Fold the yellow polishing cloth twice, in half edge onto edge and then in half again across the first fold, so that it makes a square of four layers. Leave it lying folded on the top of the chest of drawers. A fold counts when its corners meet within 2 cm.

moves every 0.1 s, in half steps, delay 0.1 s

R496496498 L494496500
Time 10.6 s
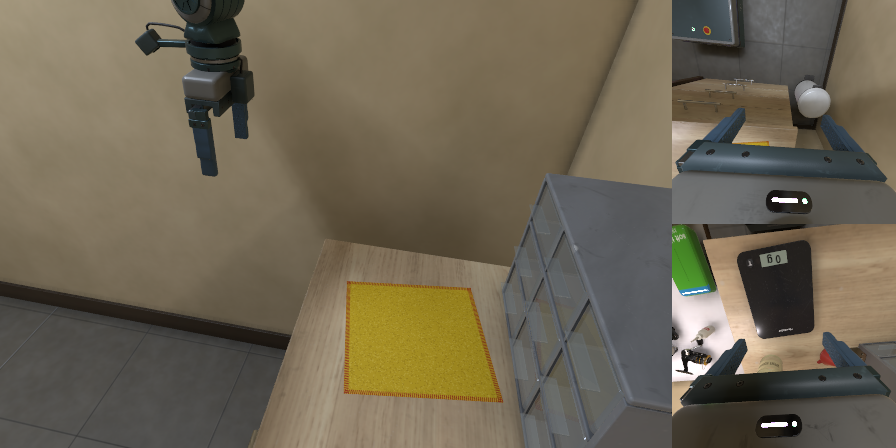C537 R514581244500600500520500598110e423535238 L463580399500600500520500598110e387487432

L502498496500506500500
L519502485500514500500
L540510473500524498497
R498498500 L559518458500536500500
L580526443500548500500
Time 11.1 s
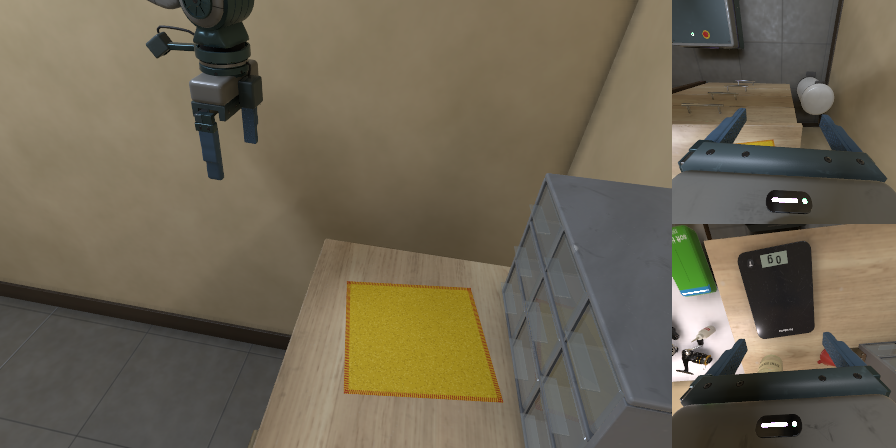C537 R513581244500600500520500598110e423535238 L467581397500600500529500596107e383504429

L601534429502560500500
L618540418502568500495
L626544410502572498500
L628548408500574498500
L626552410502576498500
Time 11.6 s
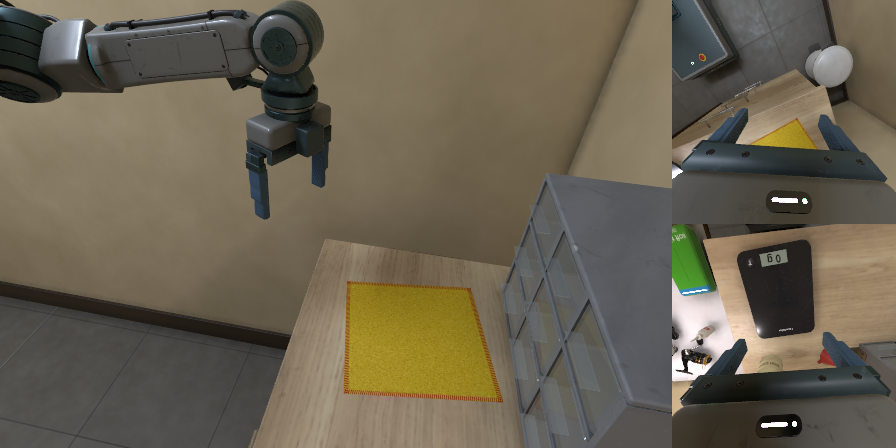C537 R514581244500600500520500598110e423535238 L488589383500600499565501576102e399546398

L624558414502576498495
L624562416502574498500
L620568422502570498500
L611572427502564498500
L594572438502554498500
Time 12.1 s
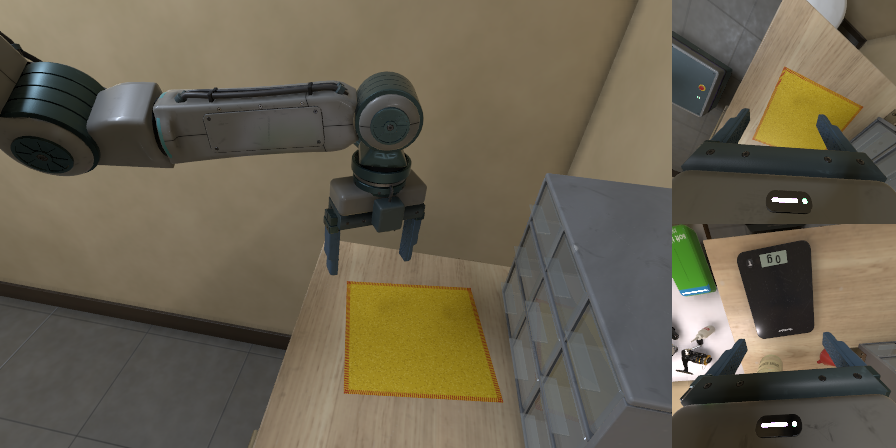C537 R514581244500600500520500598110e423535238 L518604363499600499597501526097e425552365

L576568449502544498500
L555560464502532498497
L536550476500522498497
L519534487500514498497
L506516494500506498497
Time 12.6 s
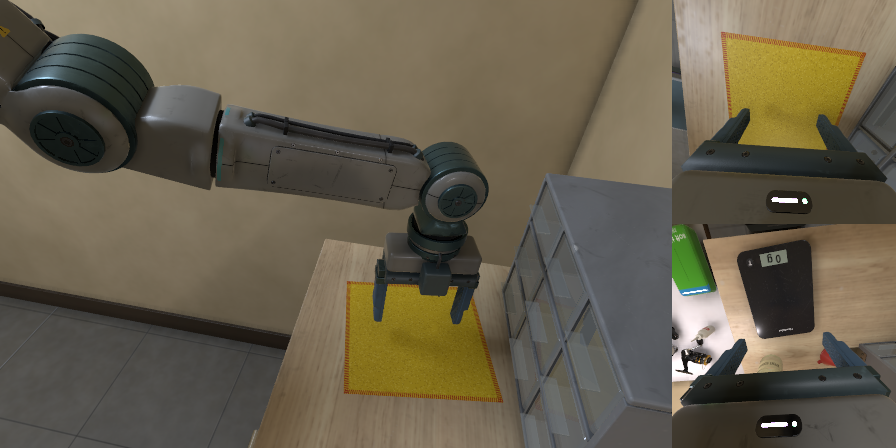C537 R514581244500600500520500598110e423535238 L533618354499600500600501498094e444540348

hold
hold
hold
hold
hold
hold
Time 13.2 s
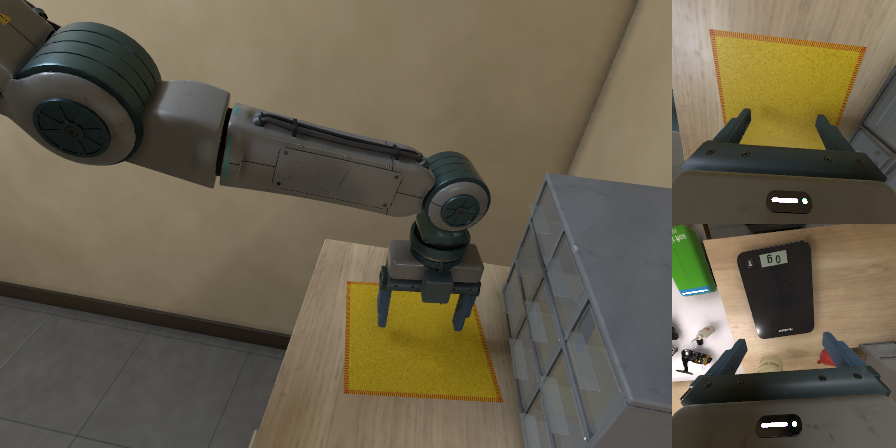C537 R514581244500600500520500598110e423535238 L534620353500600500600500496094e447537346

hold
L492492499
L490490497
hold
hold
hold
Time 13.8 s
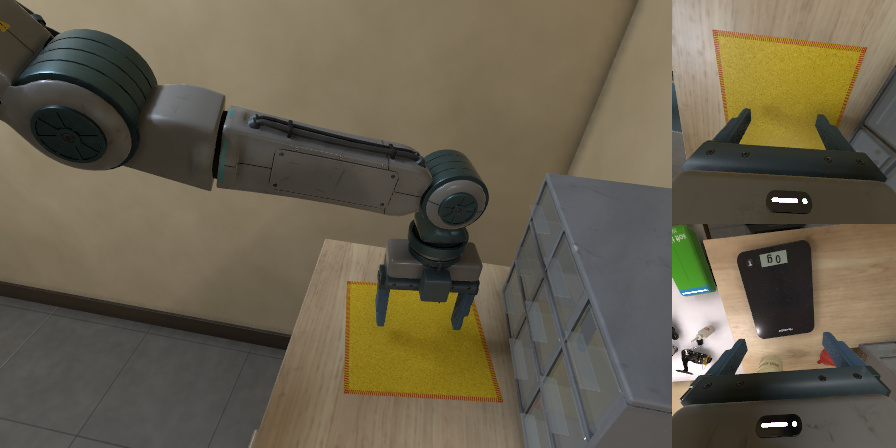C537 R514581244500600500520500598110e423535238 L533619353500600500600500496094e446539347

L496496500
hold
L496502500
L496518498500502498500
L496530496
L496532496500502500500
L492524495500502500500
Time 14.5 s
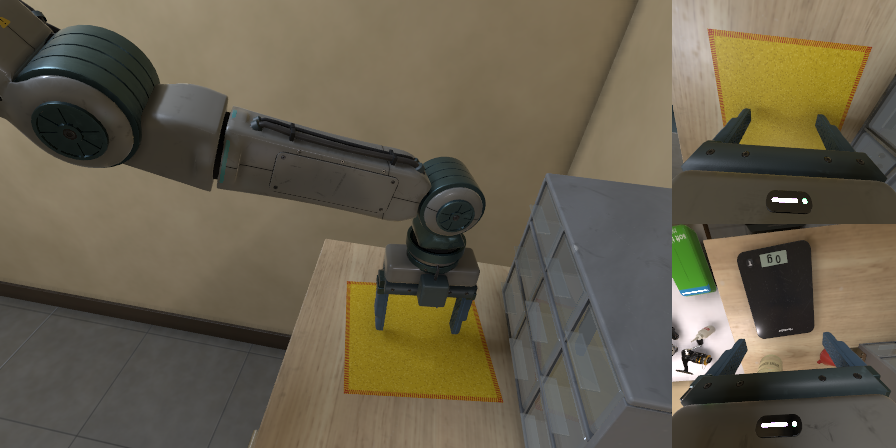C537 R514581244500600500520500598110e423535238 L533621353500600500600500496094e447538346

L479512491500504500500
L463504487500506500500
L443504480500510500500
L429504477500512500500
L418504472500514500500
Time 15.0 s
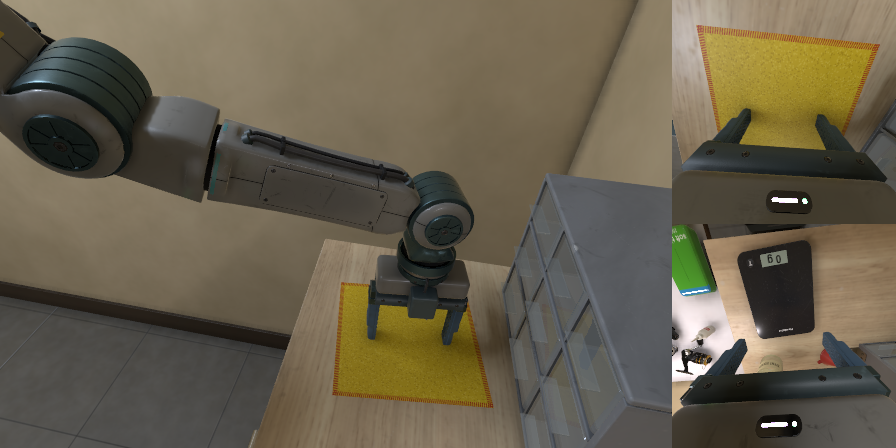C537 R513581244500600500520500598110e423535238 L530625352500600500600500492094e443543346

L416504470500514500500
L418504470500514500500
L428504475500512500500
L441504480
L457502485500504500500
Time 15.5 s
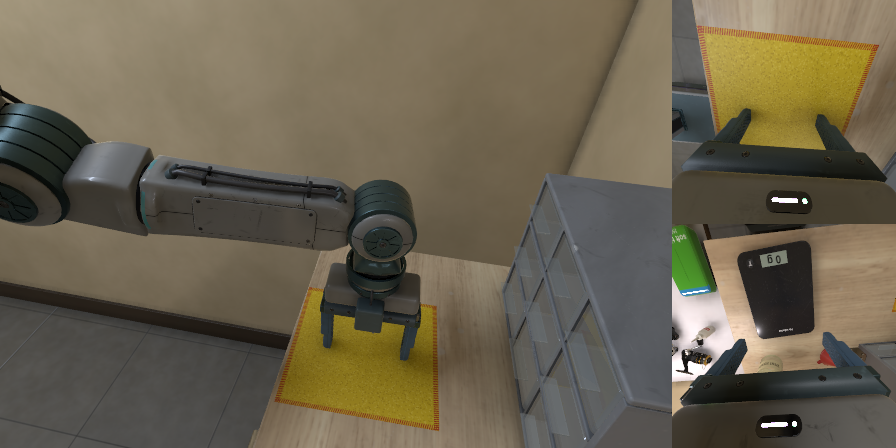C537 R513581244500600500520500598110e423535238 L514625346500600500598500482094e423559349

L475498490
L484490495
L488472499498500496500
L486454503497500486460
L474444506494500470460
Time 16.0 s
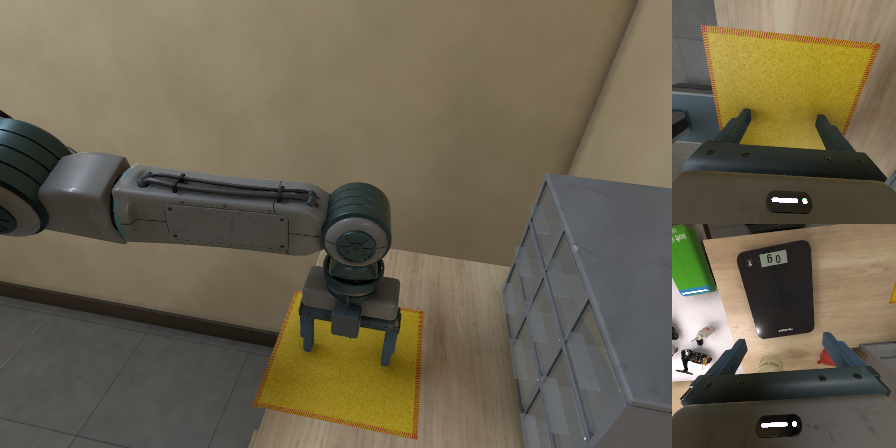C537 R514581244500600500520500598110e423535238 L508624344501600500598500480094e417562350

L457448507491500457460
L443458510488500445500
L433470512486500439500
L425482513486502437460
L417494512486502437478
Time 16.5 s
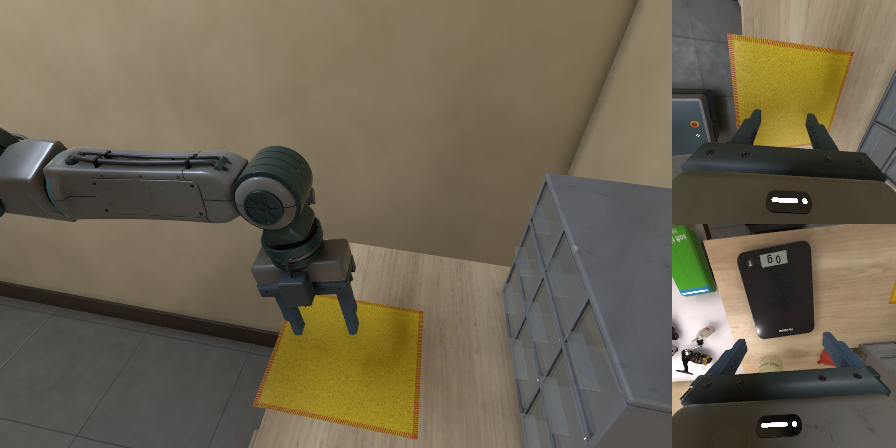C537 R513581244500600500520500598110e423535238 L502615346527596495594472481064e393568365

L411506514486502435500
L415520512486500439500
L439540508488500447500
L470552502491500457500
L500552498494500472500
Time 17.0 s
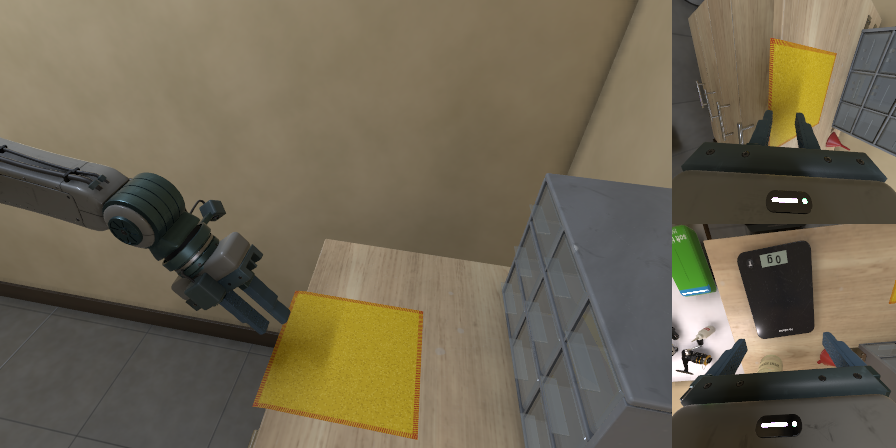C537 R513581244500600500520500598110e423535238 L484616350567573486571431486032e358565379

L512540495
L512520495
L504506496500500498500
hold
hold
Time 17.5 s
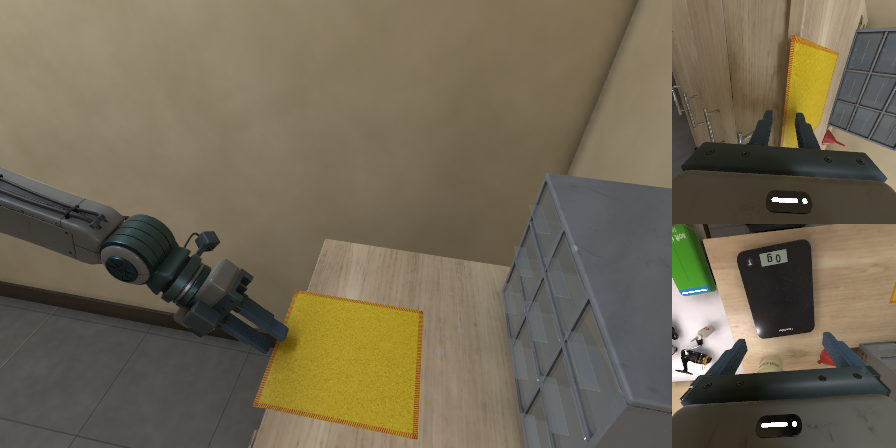C537 R514582244500600500520500598110e423535238 L485626349578560484559420488032e356567375

hold
hold
hold
L502498498
L502500498
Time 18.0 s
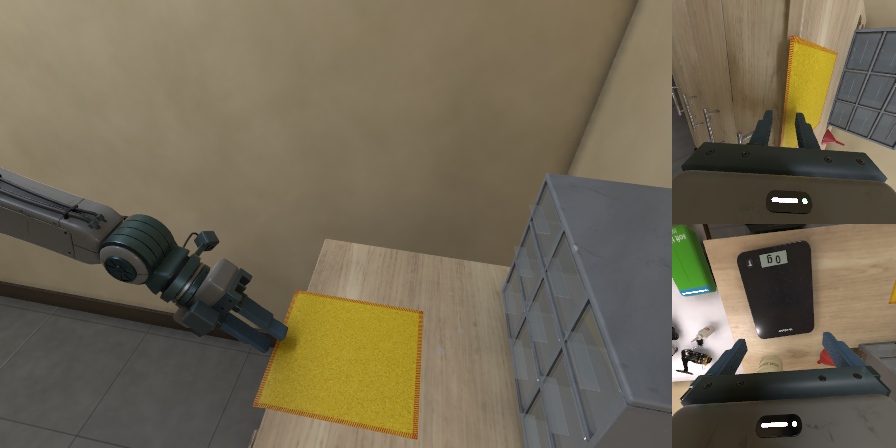C537 R514581244500600500520500598110e423535238 L484626349578560484559420488032e356567375

hold
hold
L498496498
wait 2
L510498497
L520498493
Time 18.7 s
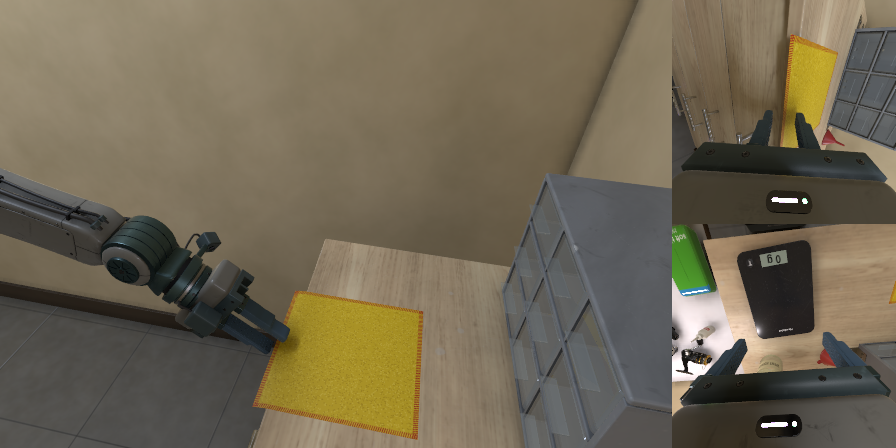C537 R514581244500600500520500598110e423535238 L485626349578560484559420488032e356567374

L525496492
L522490493
L514480495
L504472498
L498476498
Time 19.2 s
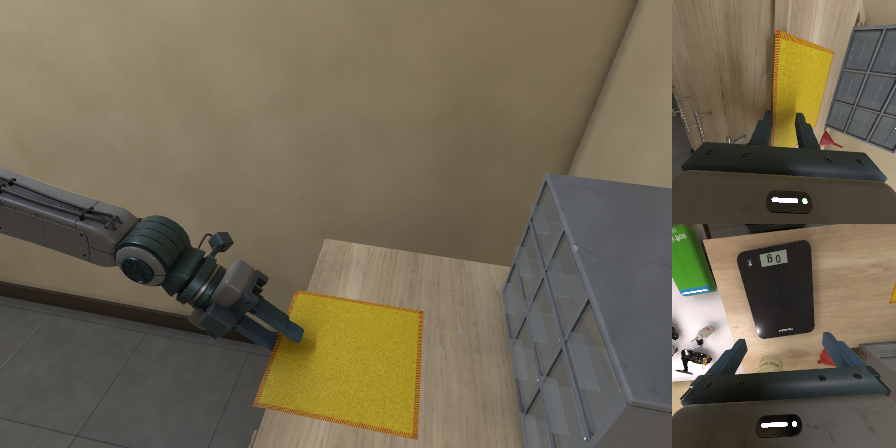C537 R514581244500600500520500598110e423535238 L490624348578560484559420488032e360568373

hold
hold
L498496500500500500468
hold
hold
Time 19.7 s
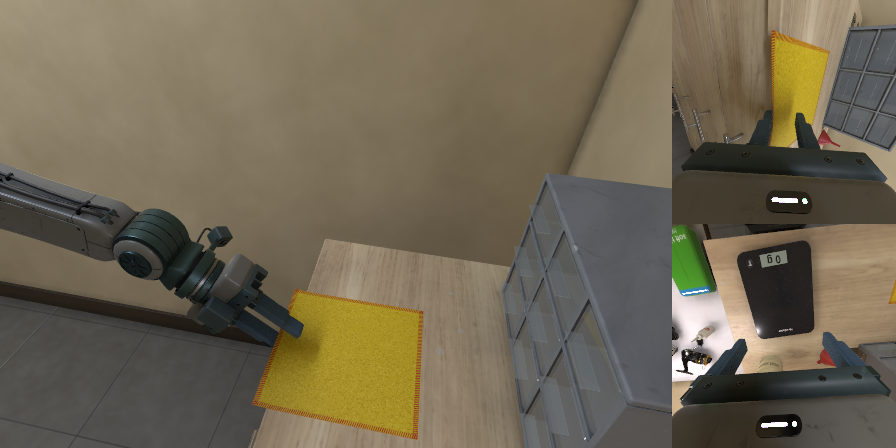C537 R514581244500600500520500598110e423535238 L490622348578560484559420488032e360568374

hold
hold
hold
hold
hold
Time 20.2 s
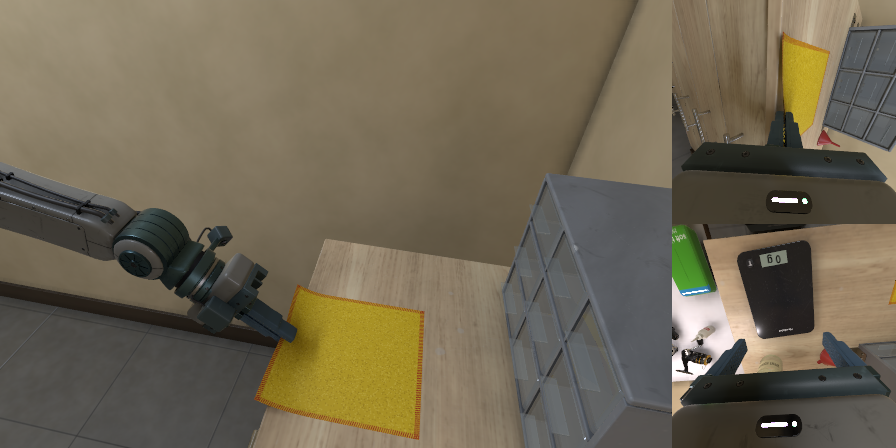C537 R514581244500600500520500598110e423535238 L490622348578560484559420488002e360568374

hold
L500492498502500506500
L502486496503500514500
L508478497506500524500
L512474497508500533500
L518470495507500539500
L520470493509500541500
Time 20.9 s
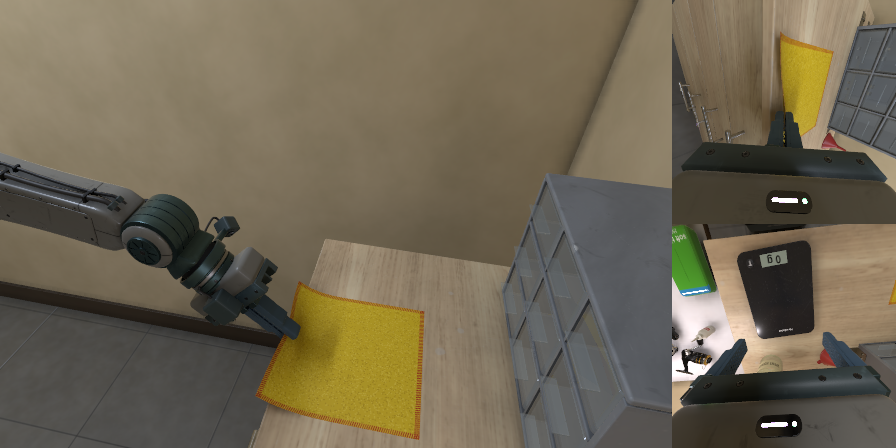C537 R513581244500600500520500598110e423535238 L491620348572568485566426486002e365568374

L525470492509500543500
L529470492509500543500
L533470490509500545500
L537472490509500545500
L543476489509500545500
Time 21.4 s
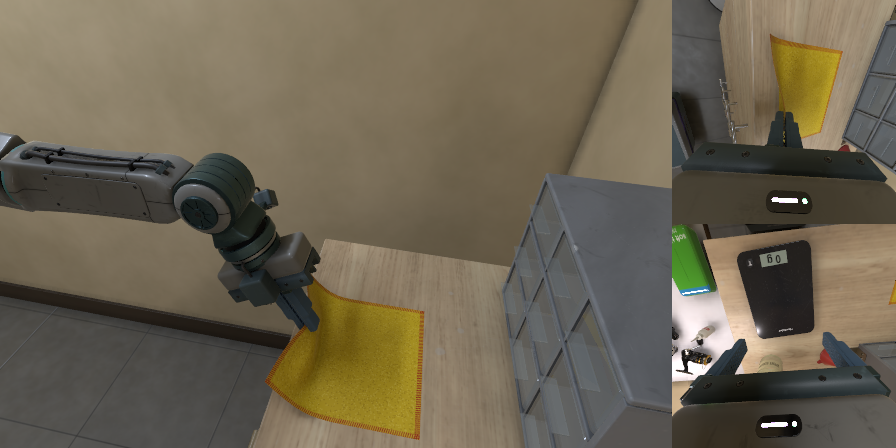C537 R514581244500600500520500598110e423535238 L497614347545589491587454482002e383568370

L547480489509500545500
L553484486509500545500
L557488486509500543500
L561496484509500541500
L565504484509500539500
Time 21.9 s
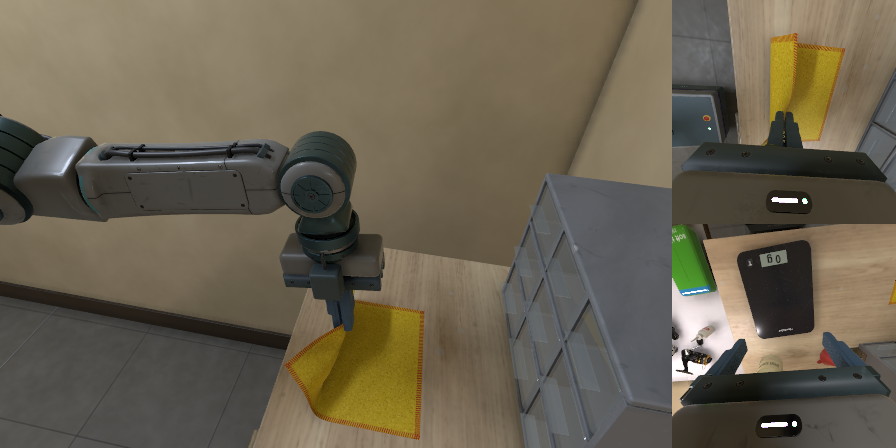C537 R514581244500600500520500598110e423535238 L507611345517599496597483480002e411564356

L567514484508500535500
L565522482508500531500
L557532486505500520500
L545538487503500512500
L529538492
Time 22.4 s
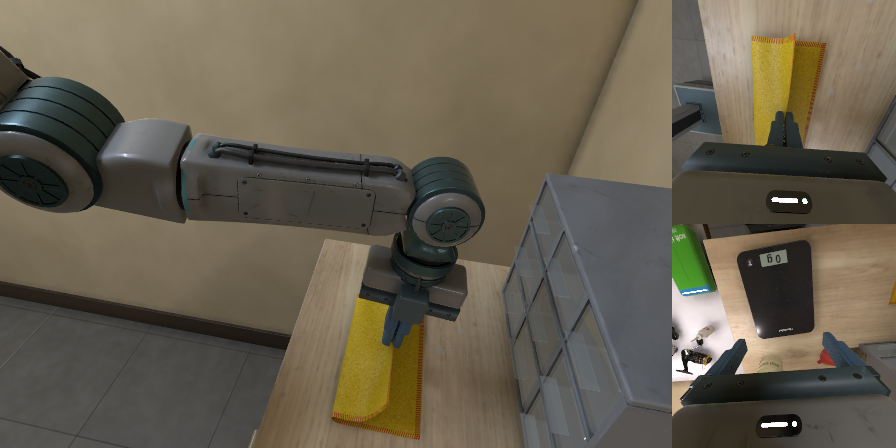C537 R514581244500600500520500598110e423535238 L524615341488599502597513480002e440546342

L514530495
L502518496
hold
hold
hold
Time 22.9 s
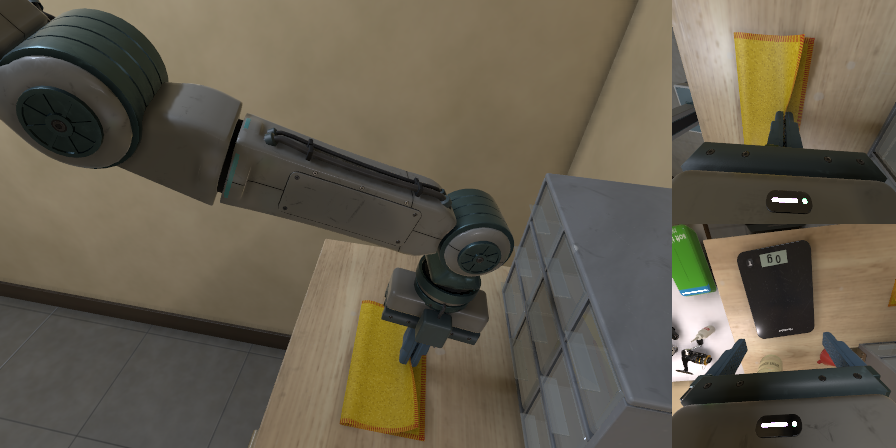C537 R514581244500600500520500598110e423535238 L528622340485599503597515480002e452532337

hold
hold
L494492498500500500523
hold
hold
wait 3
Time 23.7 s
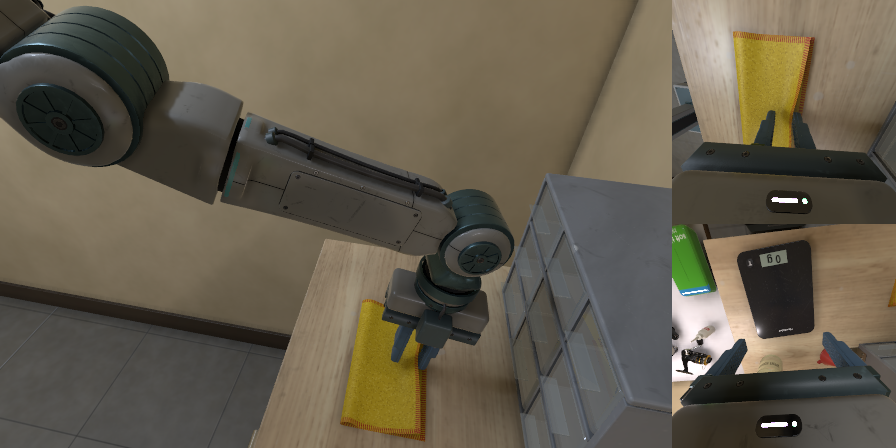C537 R514581244500600500520500598110e423535238 L529622340486599503597515480025e452532337

L494492500500500500540
L494482500500496494540
L494470500501488490540
L486466501501472486540
L482464501499454486500
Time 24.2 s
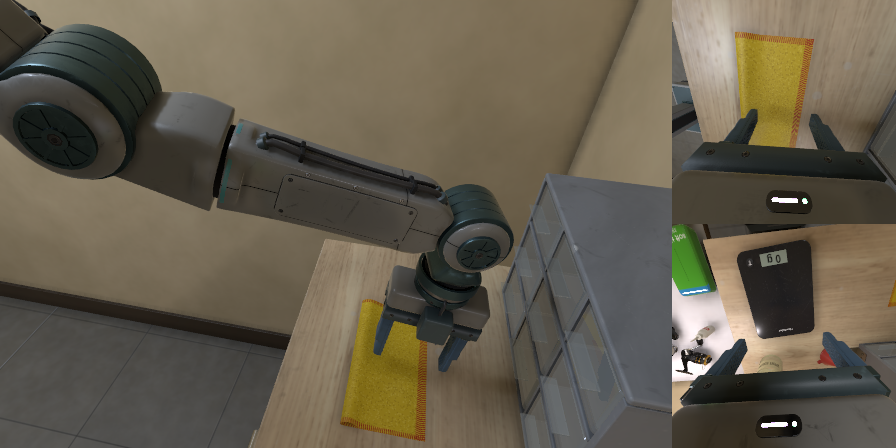C537 R514581244500600500520500598110e423535238 L529620340488599503598512483085e448538338

L474474502501436486500
L472484502501424488500
L468494504503416492500
L468498506500414494500
L468500504500412496500
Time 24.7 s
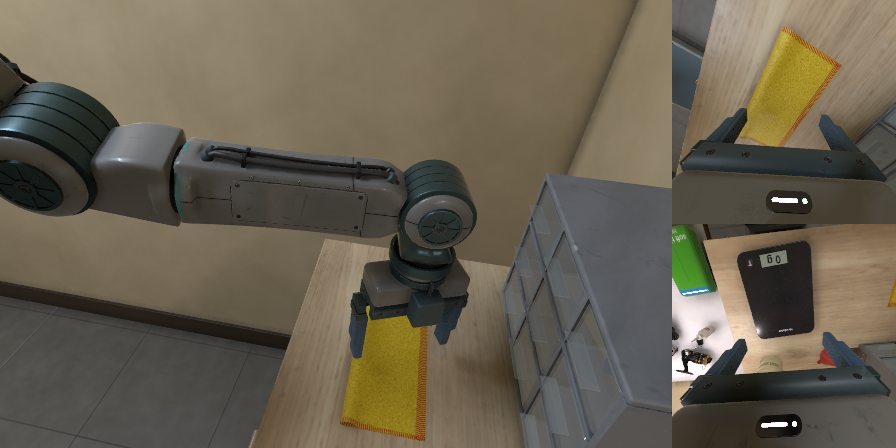C537 R514581244500600500520500598110e423535238 L524616341497600500596503529105e435551344

L468502504500412496500
L468502504502412498500
L470502504502414498500
L474504504500422500500
L476504502500432500500
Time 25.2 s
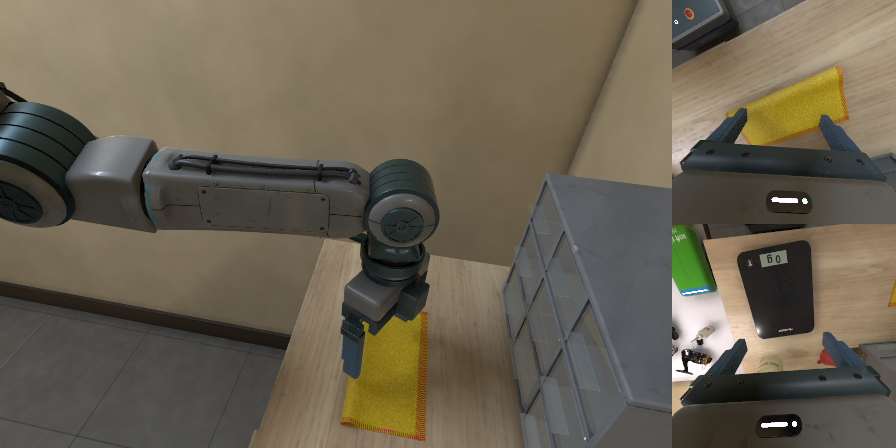C537 R514581244500600500520500598110e423535238 L518616342500600500563500578105e427557347

L480502503500446500500
L484500501500458500500
L490500501500474500500
hold
hold
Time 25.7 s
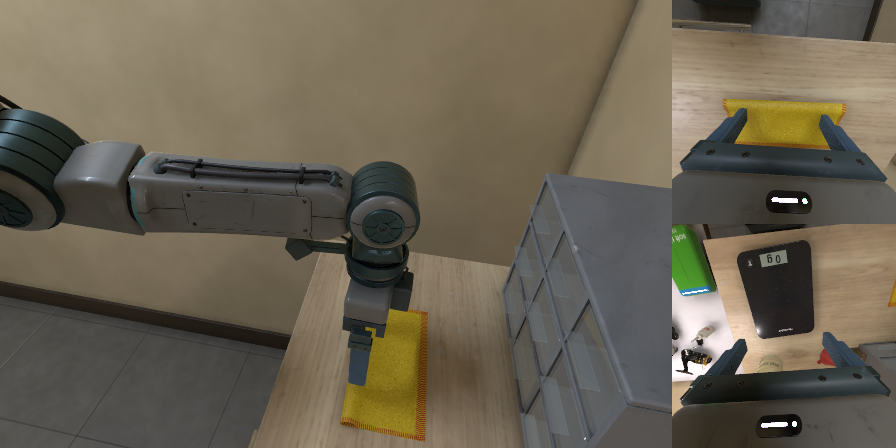C537 R514581244500600500520500598110e423535238 L514618343500600500521500598105e423559349

hold
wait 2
L496494500
L494494500
hold
hold
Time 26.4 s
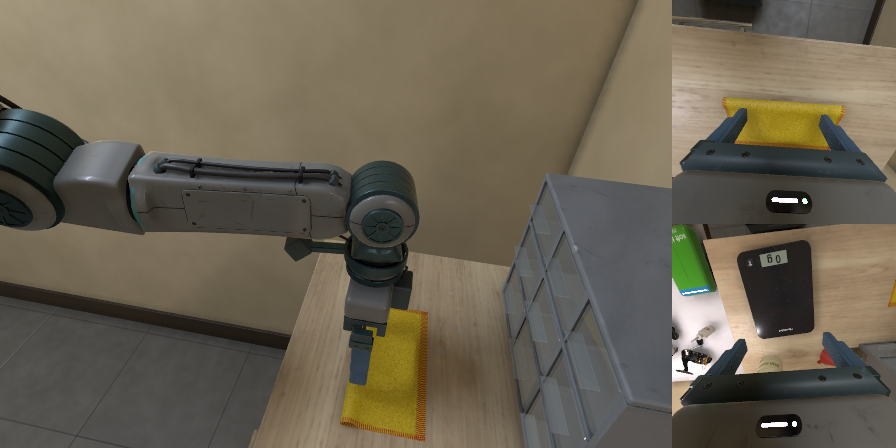C537 R514581244500600500520500598110e423535238 L514618343500600500520500598105e423559349

hold
L500510500
L502522500500498500500
L506532500
L508534499
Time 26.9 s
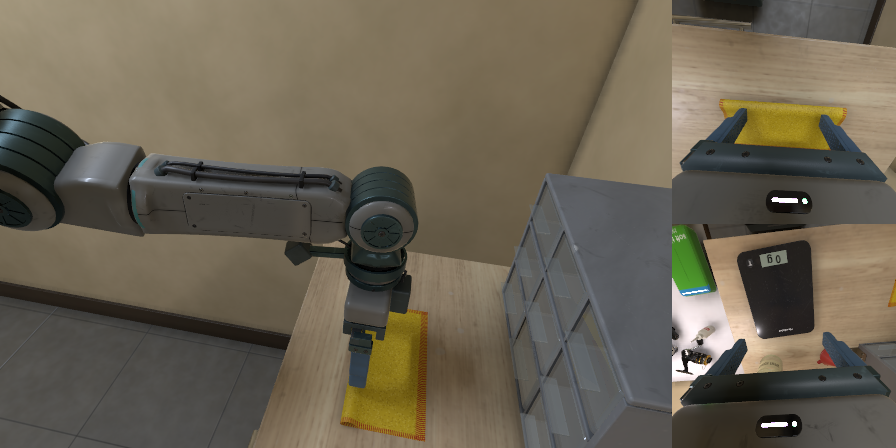C537 R514581244500600500520500598110e423535238 L514620343500600500520500598105e423559349

L510530497
L508522497
L502510500500510498500
L494504504500522498500
L489504509500540500500
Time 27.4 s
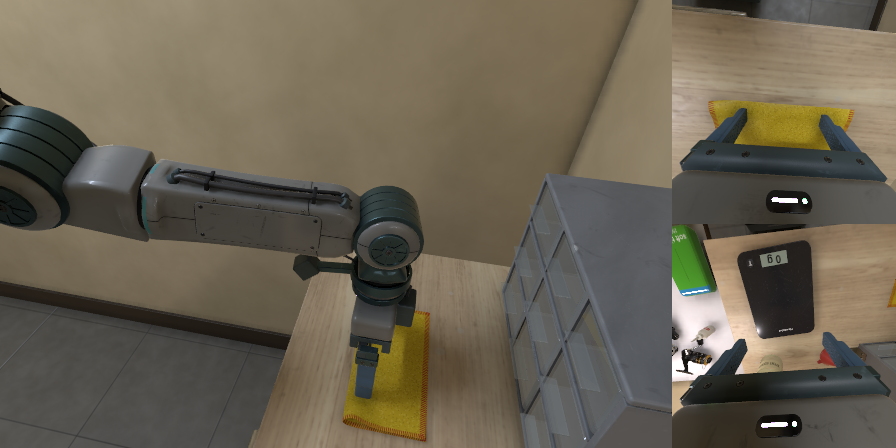C537 R513581244500600500520500598110e423535238 L516625343500600500522500598105e426557347

L487504515500552500500
L487504519500562500500
L485504519500568500500
L485504519502572500500
L487504519502572500500
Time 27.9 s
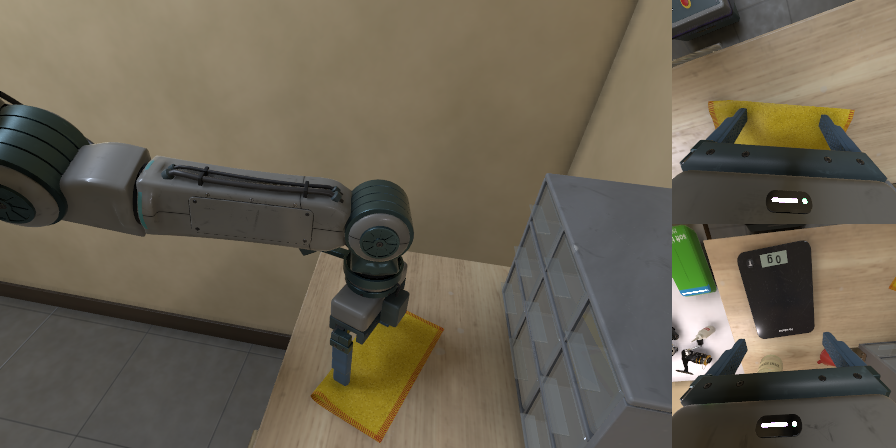C537 R513581244500600500520500598110e423535238 L514625347501600500559500581105e424558349

L489504517502572500500
L489504515500572500500
L491504513500574500500
L491504513502574500500
L491504509502574500500
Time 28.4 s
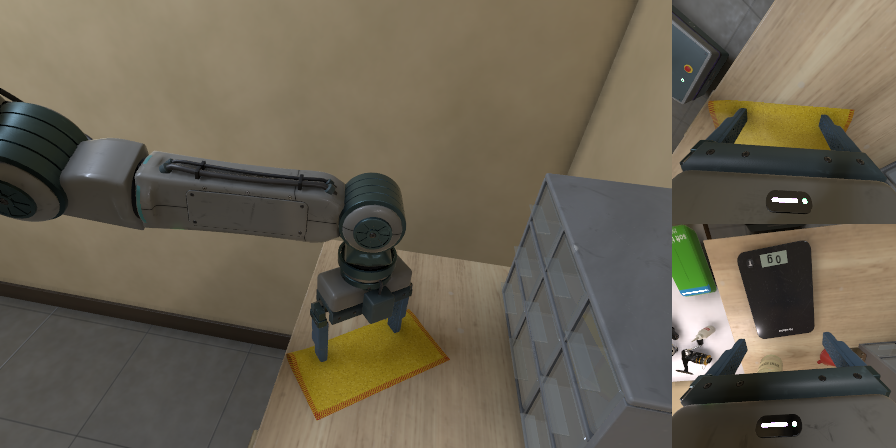C537 R513581244500600500520500598110e423535238 L513625350500600499592500539105e422559352

L491504507502572500500
L494504506500568500500
L492504505500560500500
L488504503500546500500
L484504503500532500500
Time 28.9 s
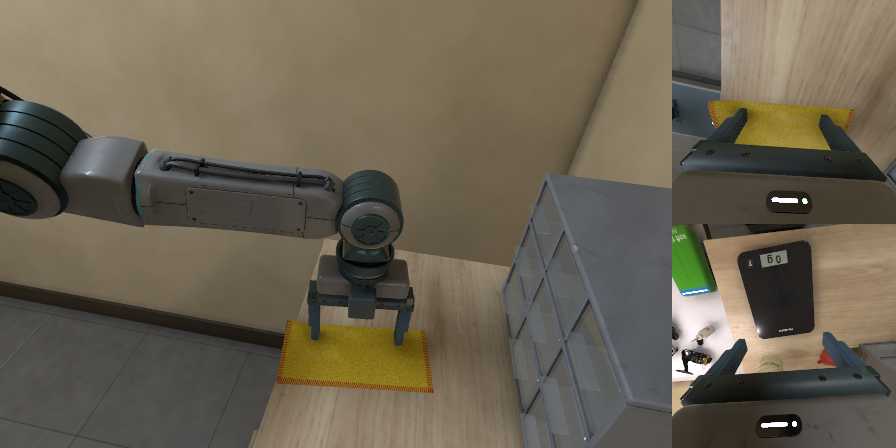C537 R513581244500600500520500598110e423535238 L512625351500600500600500491105e422559353

L486500501
L488494501
L490476499500504496500
L486458499499502490490
L476448498496500476490
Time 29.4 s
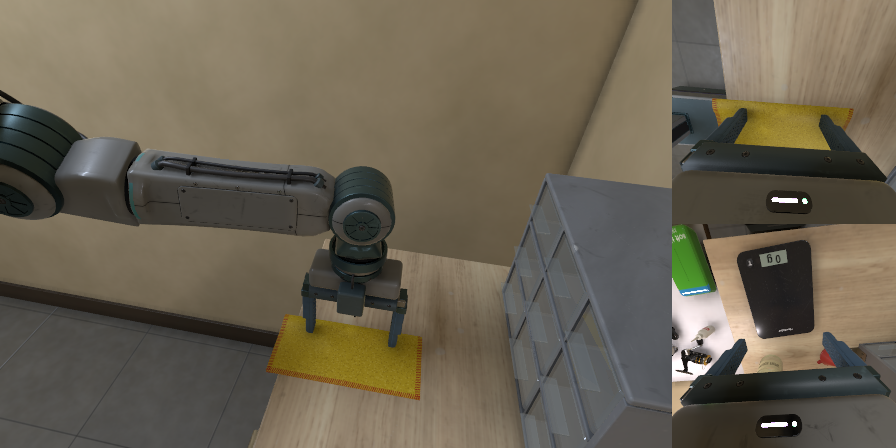C537 R514581244500600500520500598110e423535238 L510623352501600500598499480105e419560355

L460448499493500461460
L446456500489500449460
L436466502488500441460
L428480503486500437460
L419490507486500435460
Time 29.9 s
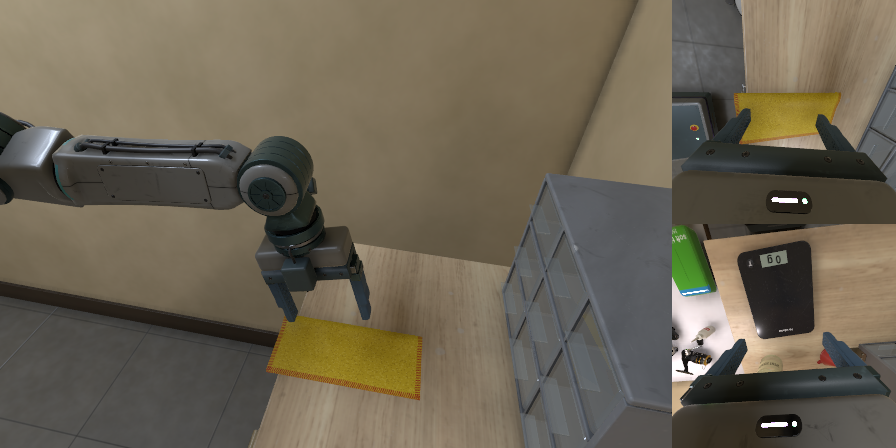C537 R513581244500600500520500598110e423535238 L501615352533594494592466481094e397566368

L411502510486500435460
L411514512486502437475
L433532508488502445500
L462546503489502453500
R498498498 L494548498492500467500
